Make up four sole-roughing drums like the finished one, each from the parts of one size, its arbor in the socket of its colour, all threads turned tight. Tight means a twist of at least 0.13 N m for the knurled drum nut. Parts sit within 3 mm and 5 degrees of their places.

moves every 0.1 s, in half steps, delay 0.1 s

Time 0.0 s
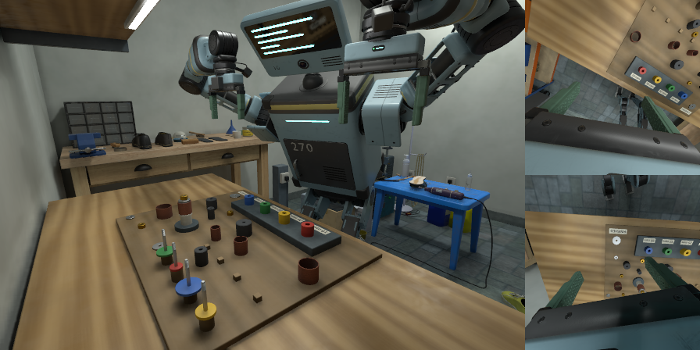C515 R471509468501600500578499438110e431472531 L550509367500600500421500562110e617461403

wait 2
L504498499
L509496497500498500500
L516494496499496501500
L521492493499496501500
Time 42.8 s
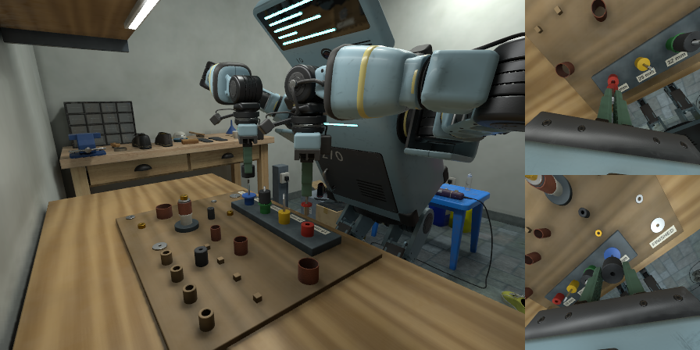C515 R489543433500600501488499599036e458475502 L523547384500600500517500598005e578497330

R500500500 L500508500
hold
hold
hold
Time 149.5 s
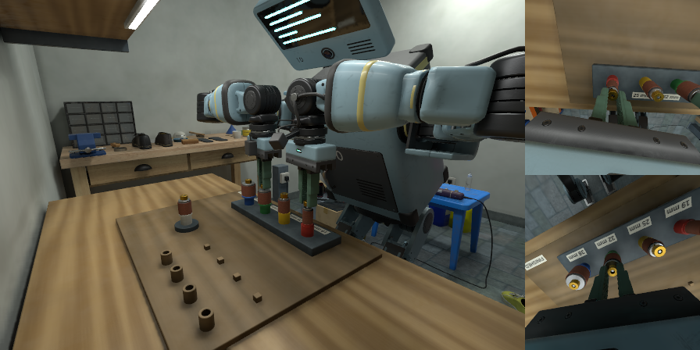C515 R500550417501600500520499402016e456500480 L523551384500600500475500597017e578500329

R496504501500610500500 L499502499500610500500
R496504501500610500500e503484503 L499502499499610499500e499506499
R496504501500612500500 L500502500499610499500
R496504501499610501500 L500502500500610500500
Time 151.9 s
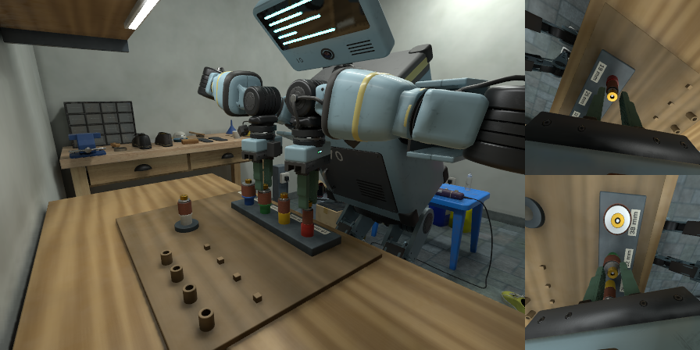C515 R499551417500600501557499582027e460483481 L523552384500600500444500417027e577508329

R500500500500398500500 L500500500500390500500
R500500500500394500500 L500498500500386500500e499492501
R500498500501394501500 L500498500500386500500
R501498499503394500500e497514497 L500500500500386500500e501490501
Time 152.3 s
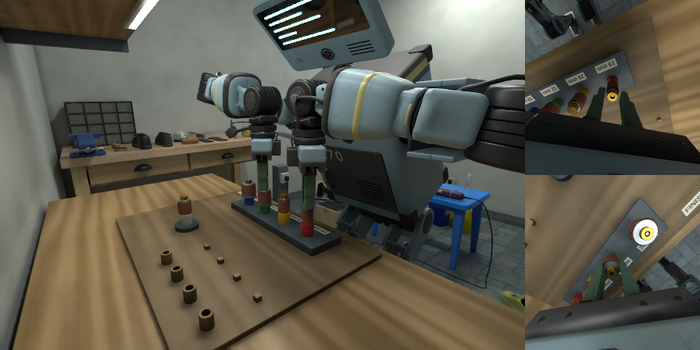C515 R499551417500600500487500599027e459488481 L523552384500600500519500402027e577507329

R501500499503394500500 L500500500500386500500
R501500499500394500500 L500500500500386500500
R500502500500394500500 L500500500500388500500e501486501
R500500500500394500500 L500500500500388500500
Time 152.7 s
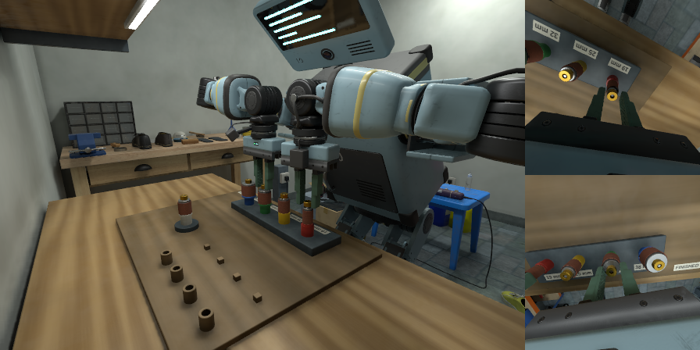C515 R499551417499600500421499561027e458491481 L523552384500600500586500449027e577505329

R500500500501396499500 L500500500500388500500
R500502500501396499500 L500502500501388499500
R500500500500394500500 L500498500500386500500e499490501
R500498500500394500500e497510503 L500498500500386500500
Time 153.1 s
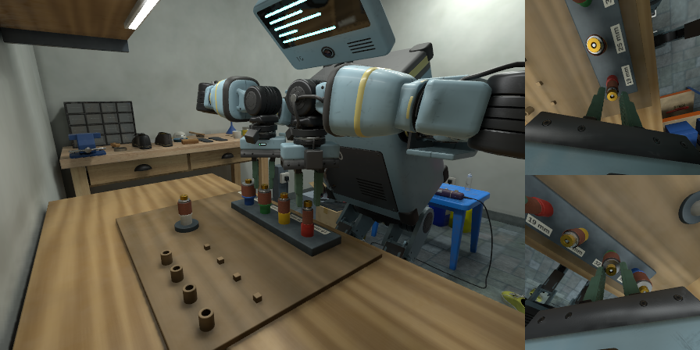C515 R499551417500600499401500488027e457495481 L523552383500600500596500529027e577504329

R500498500501396501500 L501500501500388500500
R501498499500394500500 L500498500500386500500e503486500
R501502499501394499500 L500500500500386500500
R500500500501394499500 L499500499500386500500
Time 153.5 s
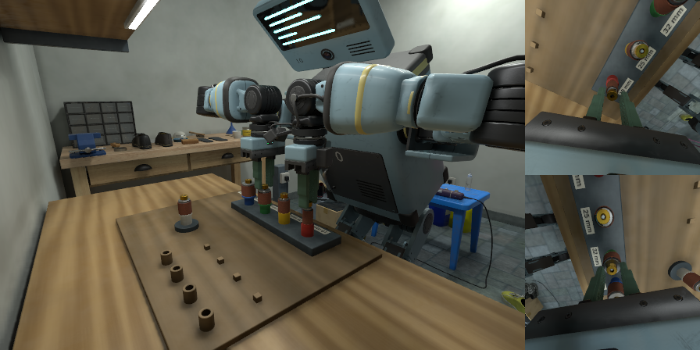C515 R500551417500600499438499422027e457497481 L523551384500600500543500590027e578501329

R500500500500394500500 L500502500500386500500e501490499
R500500500500394500500 L500500500500386500500
R500500500501394501500 L500498500500388500500
R500500500501394501500e500504497 L499500501501388501500e503488500
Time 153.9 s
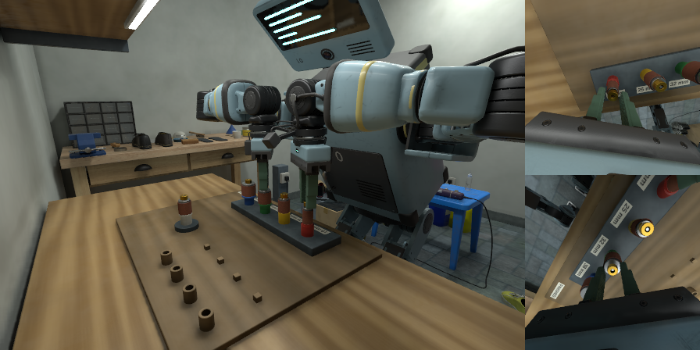C515 R499551417501600499511499401027e456501480 L523552384500600500461500592027e578499330

R501500499500396500500 L500500500501388501500
R500498500501396499500 L500500500500386500500
R501500501501394499500 L500500500500386500500e501488501
R500500500500394500500 L500500500500386500500
